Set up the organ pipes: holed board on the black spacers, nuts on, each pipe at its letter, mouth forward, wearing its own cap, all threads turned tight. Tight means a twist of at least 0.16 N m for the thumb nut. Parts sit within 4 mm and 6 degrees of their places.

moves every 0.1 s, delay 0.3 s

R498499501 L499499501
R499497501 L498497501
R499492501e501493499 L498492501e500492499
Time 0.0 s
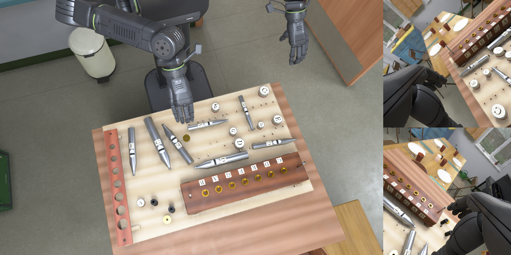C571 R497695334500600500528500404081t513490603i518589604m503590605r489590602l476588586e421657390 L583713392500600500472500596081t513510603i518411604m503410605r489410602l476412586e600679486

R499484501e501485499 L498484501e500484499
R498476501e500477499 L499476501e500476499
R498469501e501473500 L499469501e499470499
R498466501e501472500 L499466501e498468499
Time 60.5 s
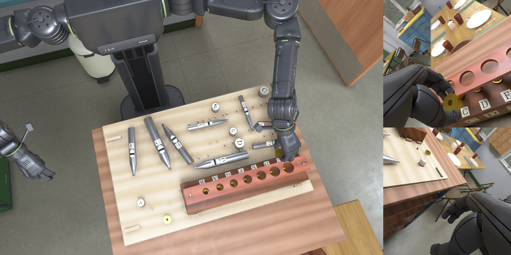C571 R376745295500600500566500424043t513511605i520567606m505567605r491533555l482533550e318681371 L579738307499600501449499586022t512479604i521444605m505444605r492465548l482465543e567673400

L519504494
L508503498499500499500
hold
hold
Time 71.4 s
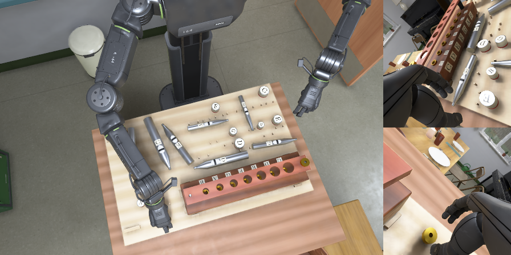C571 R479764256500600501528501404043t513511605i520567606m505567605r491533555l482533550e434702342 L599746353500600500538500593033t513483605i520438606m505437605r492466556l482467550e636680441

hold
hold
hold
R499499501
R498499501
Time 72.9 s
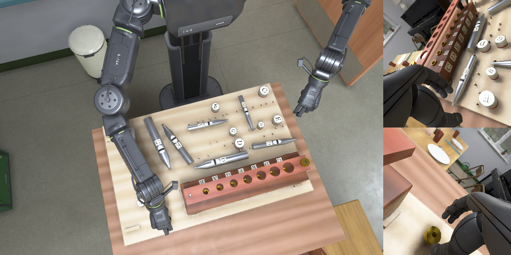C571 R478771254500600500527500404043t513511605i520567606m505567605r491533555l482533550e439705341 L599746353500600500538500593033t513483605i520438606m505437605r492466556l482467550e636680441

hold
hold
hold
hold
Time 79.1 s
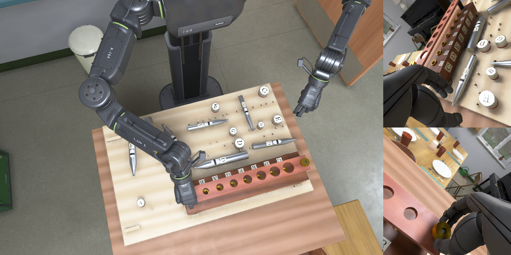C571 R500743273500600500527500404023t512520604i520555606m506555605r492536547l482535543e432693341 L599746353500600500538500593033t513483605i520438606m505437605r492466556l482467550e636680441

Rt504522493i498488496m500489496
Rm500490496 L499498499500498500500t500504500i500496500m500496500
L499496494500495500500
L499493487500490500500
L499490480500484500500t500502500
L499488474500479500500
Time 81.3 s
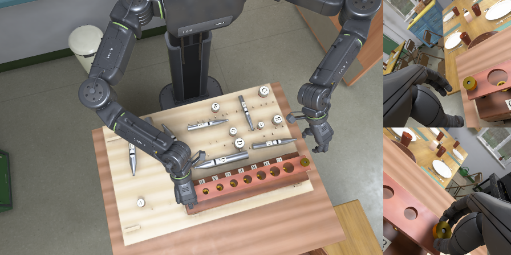C571 R500743273500600499527499404022t512520604i520555605m505555605r492536547l482535543e432693341 L599730313499600501438499579041t513488605i520434606m506433605r492466556l482467550e623671399

L499507483499483499500e471498473
L500507491499489499500e481501483
L500505497500494500500e489501491
hold
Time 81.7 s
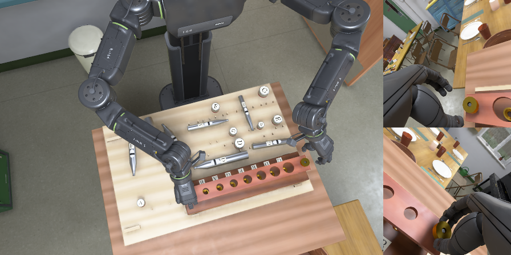C571 R500743273500600499527499404022t512520604i520555605m505554605r492536547l482535543e432693341 L599730304499600500421499562041t513488605i520434606m506433605r492466556l482467550e612668386

hold
L500499502
hold
Rt504521494i498487496
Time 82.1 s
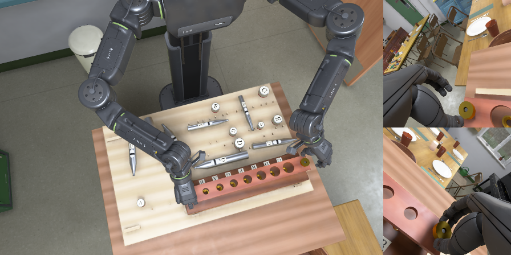C571 R500743273500600499527499404022t512520604i520555605m505555605r492536547l482535543e432693341 L599732301499600500415499553041t513488605i520434606m506433605r492466556l482467550e607667382

hold
hold
L501499502
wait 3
L499506501
L498514501499500499500
L497522501
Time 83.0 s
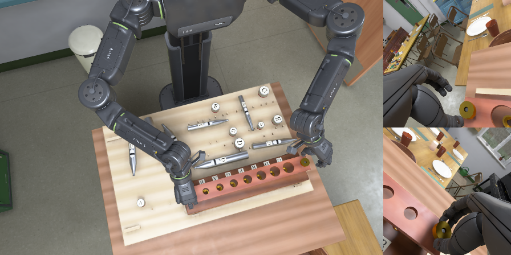C571 R500743273500600500527500404022t512520604i521555605m505554605r492536547l482535543e432693341 L599732301500600500416499554041t513488605i520434606m506433605r492466556l482467550e608667383

L498525501
L498523501
L499518501
L500511502
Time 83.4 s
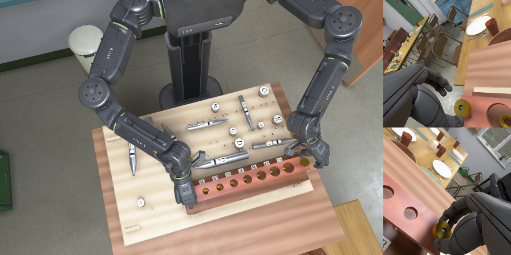C571 R500743273500600500527499404022t512520604i521555605m505554605r492536547l482535543e432693341 L599737301500600500416500554041t513488605i520434606m506433605r492466556l482467550e607669382

L500505502
hold
hold
hold
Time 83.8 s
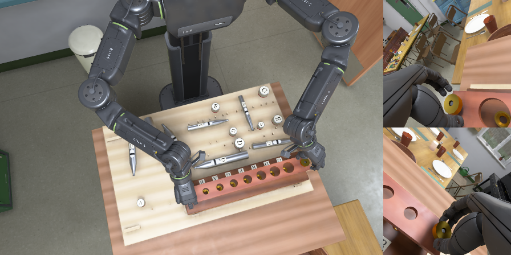C571 R500743273500600500527500404022t512520604i521555605m505554605r492536547l482535543e432693341 L598743301500600500416501554041t513488605i520434606m506433605r492466556l482467550e606673381

Lt500494500i500506500m500505500
R500500502500503500500 L500499502500500501500
R500500502500519500500 Li500506500m500505500
R500500502500536500500e523498492 Lt500495500i500506500m500505500
R501500502500550500500t504521494i497486495e535489488 Lt500495500i500506500m500505500
R501500502500555500500e545476485 Lt500495500i500507500m500506500
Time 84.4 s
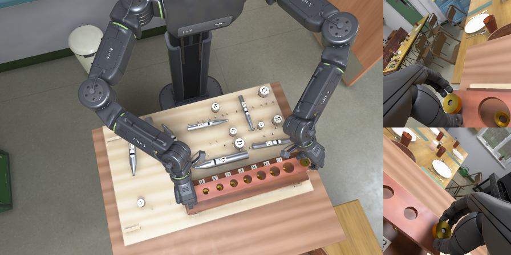C571 R500743273500600500527499404022t512520604i521555605m505554605r492536547l482535543e432693341 L598743301500600500416500554034t513484605i520438606m506437605r492466556l482467550e607673381

R502501502500557501500e556460486 Lt500500499i500501500m500506500
R501500502499555501500e564453489 Lt500494499i500505499m500503499l500500499e498502498
R500499501499540501500e550463495 Lt501485496i499509497m499506497r500500498l500500498
L500500501500503500500t502477493i498514495m499510495
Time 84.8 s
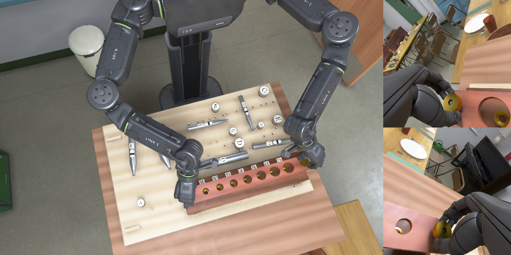C571 R500744273501600501479501402022t512520604i520555605m505555605r492536547l482535543e440690338 L598743301500600500416500554025t513480605i520442606m506442606r492466556l482467550e607673381

R500499501499509501500 L500499501500518500500t501480494i498512496m500509496r500500497l501500498
L499499501500536500500m500507497l501500498e520497518
L500499502500549500500r500500498
L500499502500555500500t502479493m500508497r500500498l500500498
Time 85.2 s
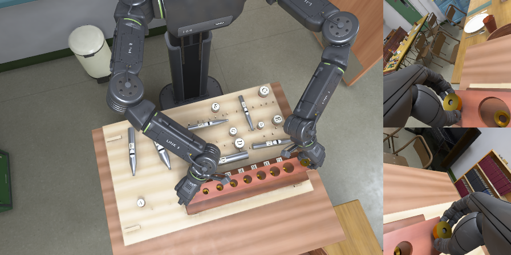C571 R500744273500600500436500423022t512521604i520555605m505555605r492536547l482535543e456677335 L598743301500600500416500554023t513479604i520444606m505444605r492466554l482467549e607673381

L500499502499557500500t502478493i498513496m500509497r500500498l500500498e522503522
L500499502499555500500i498514496r500500498
L500498501499539500500m500510496r500500498l500500498
Lr500500498
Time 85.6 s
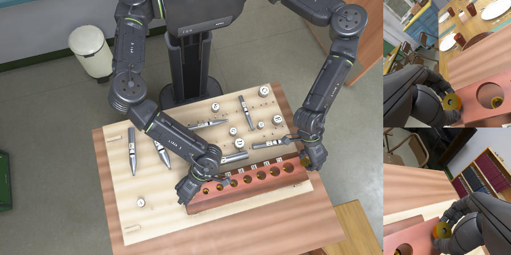C571 R500744273499600500434499425022t512520604i520555605m505554605r492536547l482535543e457677335 L598743301500600501450499587022t513478604i520443606m505443605r492466552l483467547e614673388

L500499501499508501500
hold
Lr499499499l500499499
hold
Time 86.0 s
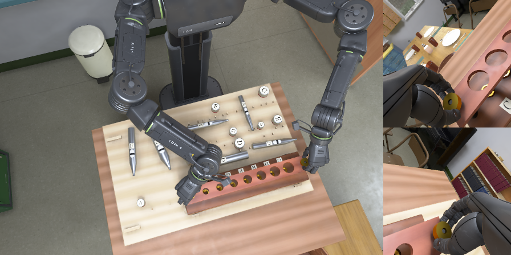C571 R500744273499600500434499425022t512520604i519555605m505554605r492536547l482535543e457677335 L598743301500600501495499600022t513478604i520443606m505443605r492466549l482467545e619674392

hold
R498499500500498500500t502511497i499493498m500495498 L499499499t501489497i499507498m500505498
R496499498500497500500t500501500i500499500m500499500e500495501 L499500496500499499500t499500500i500501500m500501500r501501500l500501500
R494499495500496500500t500499500i500501500m500501500e500494501 L499500492t500501500i500499500m500499500
